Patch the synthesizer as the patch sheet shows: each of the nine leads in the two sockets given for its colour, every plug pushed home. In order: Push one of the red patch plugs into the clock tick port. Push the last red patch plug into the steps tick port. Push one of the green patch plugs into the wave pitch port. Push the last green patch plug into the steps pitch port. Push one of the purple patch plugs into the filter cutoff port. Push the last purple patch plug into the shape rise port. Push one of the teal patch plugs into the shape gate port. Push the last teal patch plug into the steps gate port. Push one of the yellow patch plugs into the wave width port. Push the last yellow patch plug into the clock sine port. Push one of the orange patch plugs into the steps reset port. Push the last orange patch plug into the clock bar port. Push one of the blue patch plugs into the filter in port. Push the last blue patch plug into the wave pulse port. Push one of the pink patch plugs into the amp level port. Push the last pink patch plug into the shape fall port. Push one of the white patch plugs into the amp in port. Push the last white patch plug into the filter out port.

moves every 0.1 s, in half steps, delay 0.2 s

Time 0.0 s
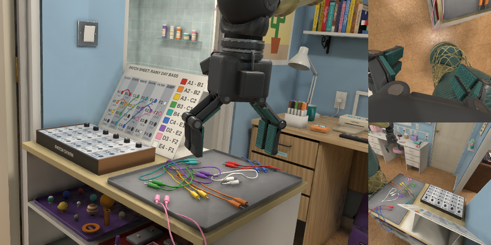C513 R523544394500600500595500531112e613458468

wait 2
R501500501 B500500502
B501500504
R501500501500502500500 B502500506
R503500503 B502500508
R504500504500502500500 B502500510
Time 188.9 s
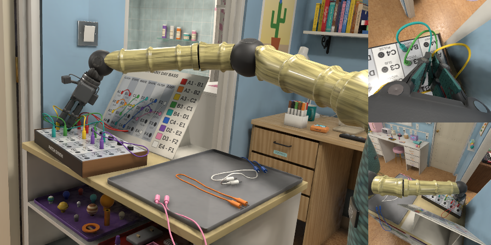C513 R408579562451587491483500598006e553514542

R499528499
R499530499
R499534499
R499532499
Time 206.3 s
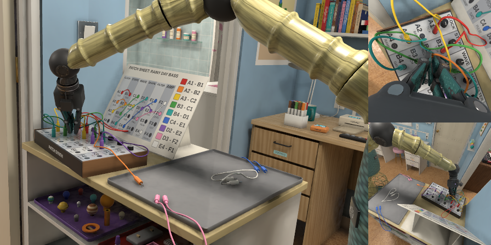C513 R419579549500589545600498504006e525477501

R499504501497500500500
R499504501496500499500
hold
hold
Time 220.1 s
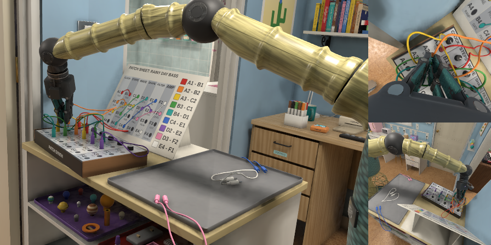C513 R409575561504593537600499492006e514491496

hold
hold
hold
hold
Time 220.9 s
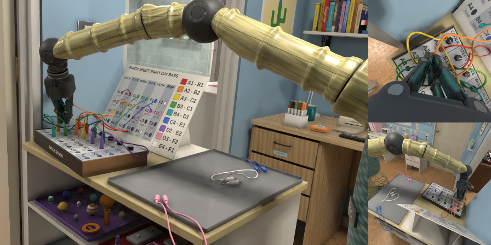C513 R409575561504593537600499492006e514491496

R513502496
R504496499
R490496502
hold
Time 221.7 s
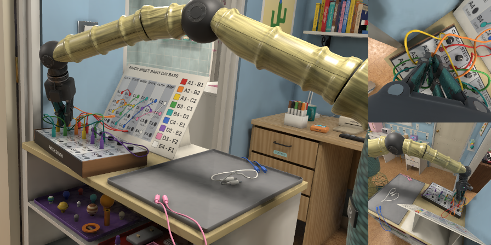C513 R409577561504592538600499492006e514491495

hold
R499500499
hold
R499502499
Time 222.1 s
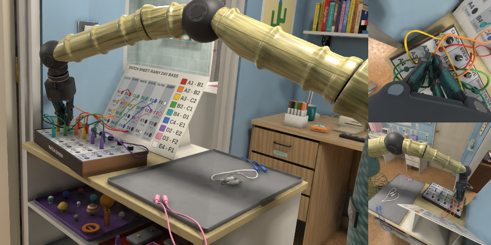C513 R409577561504592538600499492006e514490495

R499506499
R500508500
R500510500
R500516500
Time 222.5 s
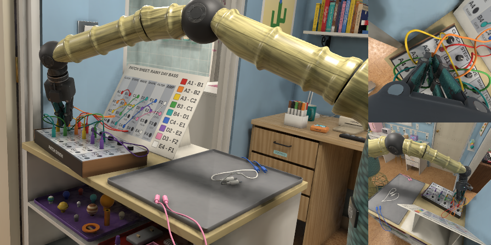C513 R409577561504592538600499492006e514491495

R499518499
R499518499500500500500
R499516499
R500520500
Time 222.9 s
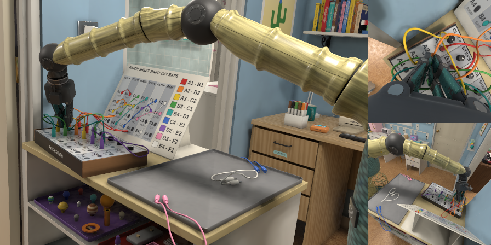C513 R409579561504592539600499491006e513492495

R499524501
R499528501
R499530501
R500528500
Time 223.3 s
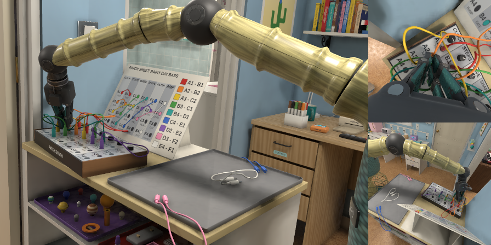C513 R409580561504592540600499491006e513493495

R499534501
R499538501
R497506503500500500500
R499506501496500499500
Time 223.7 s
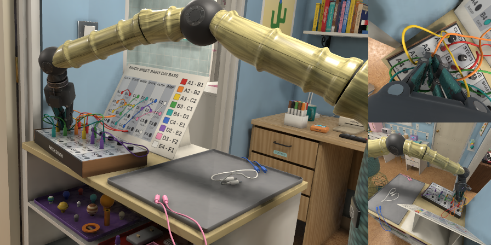C513 R409581561504591541600500491006e512493494

hold
hold
hold
hold
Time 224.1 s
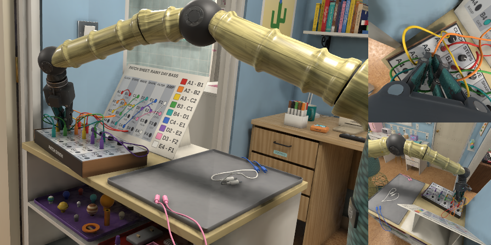C513 R409581561504592540600499491006e512493494

R500500500500500500500
hold
hold
hold
hold
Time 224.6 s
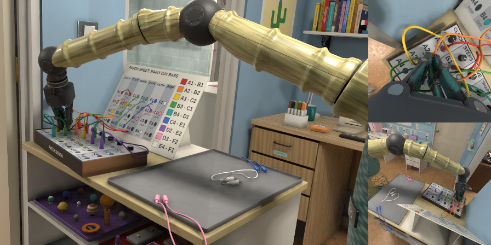C513 R409581561504592540600499491006e513493494

R500500500500500500510
R500500500500500500506
hold
hold
R499488493499498499500
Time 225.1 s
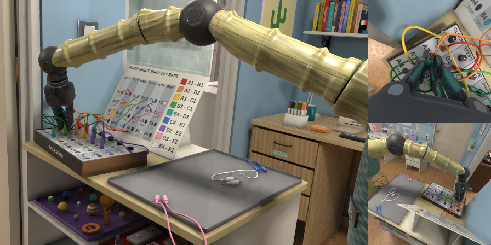C513 R409581561504592540600499491012e513493494

R497462480497498500500
R498430467
R499406458
R505402458
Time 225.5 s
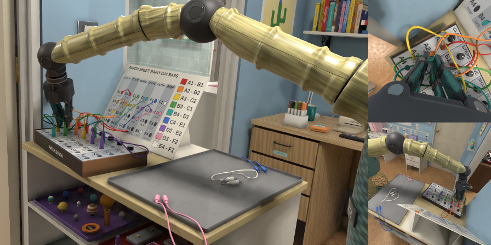C513 R408576559504592539600499492012e513491494

R517416466
R521442479e524450495
R511472491
hold
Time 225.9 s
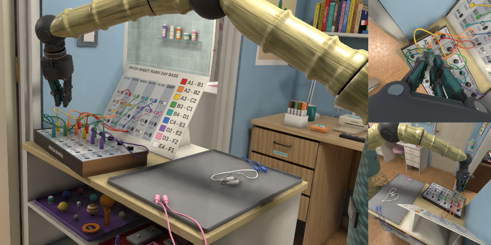C513 R410557551503592539600500492012e517476489

hold
hold
R527488493497500500510
R556478488493498501500
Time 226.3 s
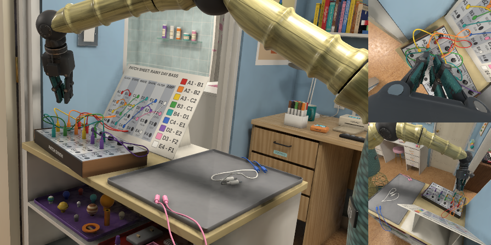C513 R411555551504592539600499492012e519474489

R596470485487498502500
R624472482480498500500e614404547
R637478480475498500500e629416562
R643484480472498500500e638430568
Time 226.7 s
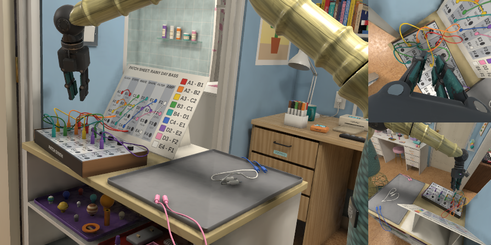C513 R426551548503594533600500493022e529461492

R643486480469496500500e642448572
R641486478466496500500e647466576
R643486480463496500500e648486580
R643488483462496499500e649502579
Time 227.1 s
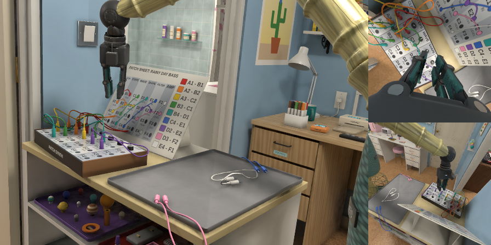C513 R456548543500599513600500496022e559445505

R640488483460496498500e649516579
R640486483460496498500e648530575
R643486483459494496500e651544569
R636490484462494496500e639552561
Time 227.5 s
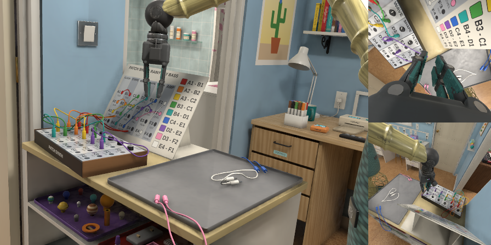C513 R486545539499599486600501499022e592444521

R590494490473496496500
R544496495484498496500
R521500493490498496500e501482484
R521500490493498496500e468432441
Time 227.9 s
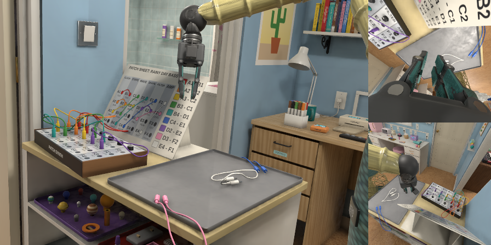C513 R509544536500593464600501502022e620452533

R523492491496500499500e451408413
R520490494497500500500e471440438
R521494496494500500500e497480477
R524500501493498499500e501490490
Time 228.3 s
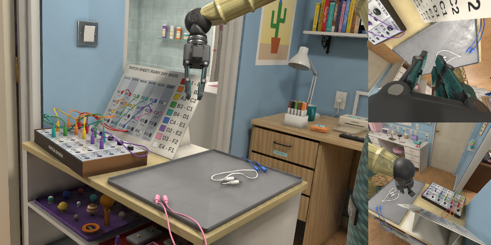C513 R514543535501591460600500503022e616441523

R526506508493498499500e490482479
R521502501493498499500e484476470
R521494490494500500500e487476470
R521492487496500499500e490480476
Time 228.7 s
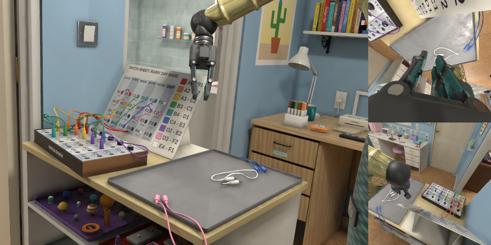C513 R519544536502589455600500504022e615436517

R552494487487498499500e484470459
R597498489475496497500e478458439
R630504490466494498500e477462444
R638516490465494499500e467474457
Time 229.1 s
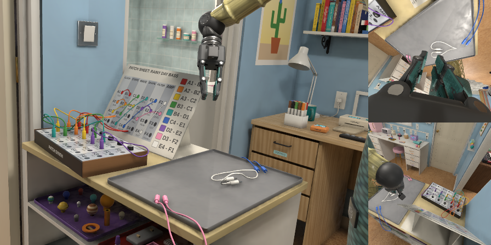C513 R528542533503585448600500505022e612430509

R623540486467494496500e436494477
R605570487469494495500e400518503
R581602492470494493500e402548544
R557622499473496496500e437574587
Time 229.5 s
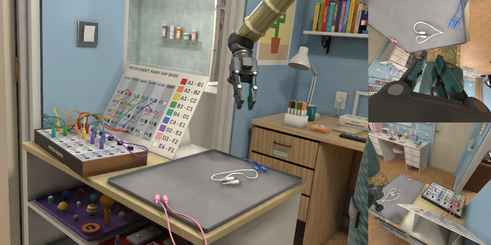C513 R555548530505570429600501508022e605424500

R535624501479496496500e469586601
R521612501486496497500e478584588
R508588497491498497500
R501554496496500499500
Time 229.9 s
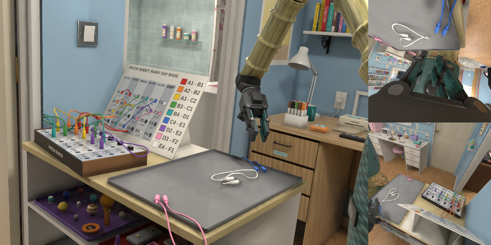C513 R566573530509555417599500511022e591438515

R501526496
R501508496
hold
R500500500
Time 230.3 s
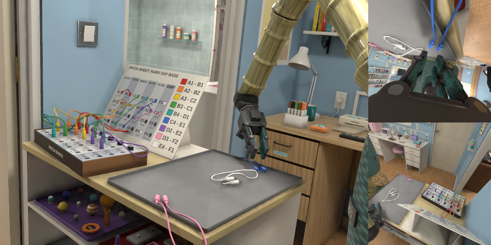C513 R567584530510552415599500511022e589449525

hold
hold
hold
R500496497
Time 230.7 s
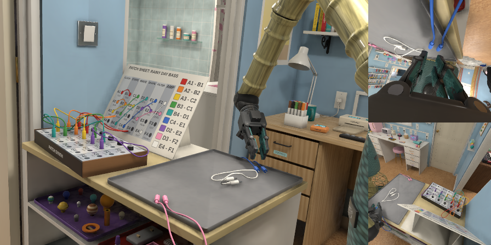C513 R567584530510553415599500511022e589449525

hold
hold
R499500499500500500492
R499502499
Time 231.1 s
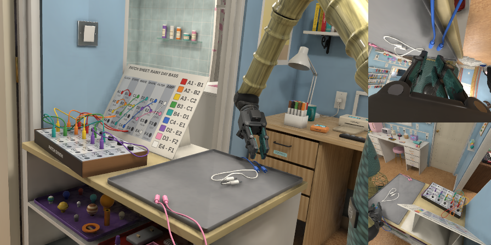C513 R567584530509553416599500511022e589448525

R497506497
R496508496
R496508496
R496508496
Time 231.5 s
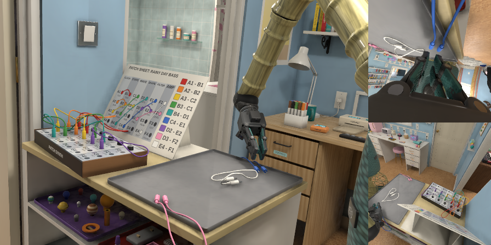C513 R567585530510553415599500511014e588449525

R494510497
R494510497500498500500
R497510497
R499510499
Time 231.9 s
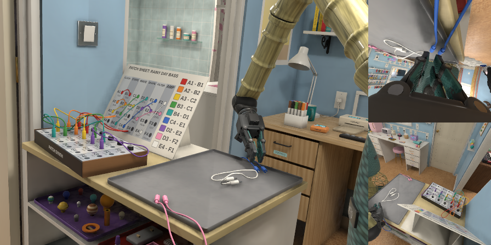C513 R566587529510553415599500511014e587450526

R500510497
R500510497
R500512500
R500512500
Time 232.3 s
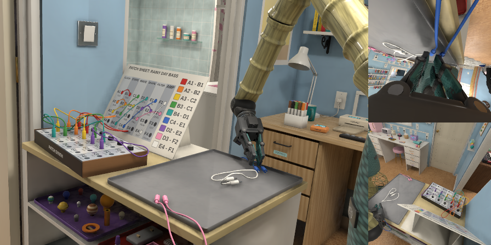C513 R565589529510552415599500512014e586452527

R500508500
R500504497
R500500497
hold
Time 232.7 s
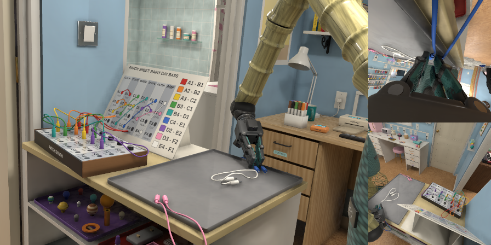C513 R565591529510552415599500512014e586454529

R500498500501500501486
hold
hold
hold
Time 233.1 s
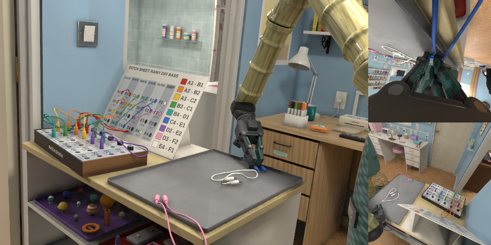C513 R565591529510553416599500512006e586454529

hold
hold
R496474499503504500500
R487444496507510499500
R466416492520522500500
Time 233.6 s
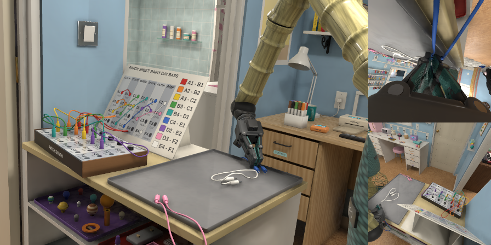C513 R565591529510553416599500512006e586454529

R440406487530534501500
R414420485538546498500
R395446484542552494500
R390470487544556490500
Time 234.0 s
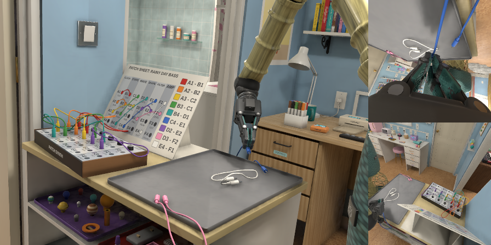C513 R556574528494567426600500492006e589438514

R391486494542556485500
R402496497538552481500e422470382
R405496494537550480500e419482382
R404496493535552476500e417494385
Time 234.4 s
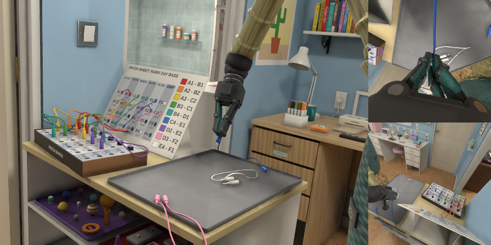C513 R533568526478587456588499453006e579424487

R401498496534554471500e410508389
R398500501531552469500e395528392
R397502503526552464500e384548398
R397502503522552463500e380566411
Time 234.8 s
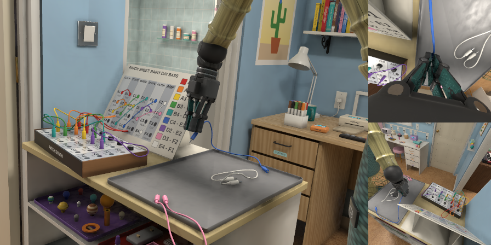C513 R512567526486598487564499423006e560422462

R398502504519552460500e382582432
R395502507515554459500e388592466
R393504510511552457500e391604491
R394504511507548459500e394618508
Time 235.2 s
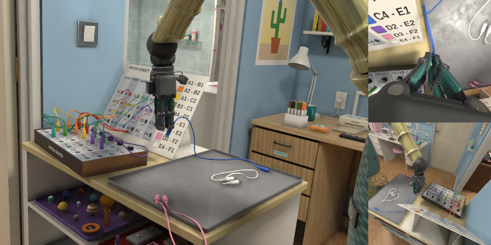C513 R490567527514599503529499404006e535435443

R395504510502544463500e406626528
R394506508500540466500e420628553
R398512510497534472500
R408526508496524482500
